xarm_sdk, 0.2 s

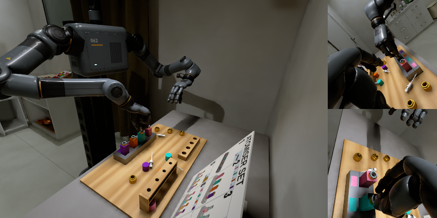R 433 -54 115, 4 0 -100, 35 94 1, 7, tips 16 34 123, 25 59 125, 6 57 125, -14 43 56. L 447 193 181, 5 -34 -94, -12 93 -35, 96, tips 17 13 122, 29 -106 123, 6 -107 125, -18 -107 121. Camera 925 -482 493, -58 70 -40, 76 65 4
right.set_servo_cartesian([433.4, -53.7, 114.6, 179.4, 2.1, 159.3])
right.set_gripper_position(66)
right.move_thumb(16.2, 34.0, 123.4)
right.move_index(24.5, 58.7, 124.7)
right.move_middle(5.6, 57.2, 124.8)
right.move_ring(-13.5, 42.7, 56.1)
left.set_servo_cartesian([447.2, 192.5, 181.4, -159.7, 0.5, -172.5])
left.set_gripper_position(850)
left.move_thumb(16.9, 12.7, 122.0)
left.move_index(29.1, -106.0, 123.5)
left.move_middle(5.6, -107.0, 124.6)
left.move_ring(-18.0, -107.0, 121.0)

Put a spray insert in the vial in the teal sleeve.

right.set_servo_cartesian([433.5, -53.7, 114.7, 179.4, 2.1, 159.3])
right.set_gripper_position(151)
right.move_thumb(16.2, 28.0, 123.4)
right.move_index(25.5, 64.7, 124.7)
right.move_middle(5.6, 65.2, 124.8)
right.move_ring(-13.6, 41.7, 58.1)
left.set_servo_cartesian([447.2, 192.6, 181.4, -159.7, 0.5, -172.5])
left.move_thumb(16.8, 12.6, 122.0)
left.move_middle(5.6, -106.9, 124.6)
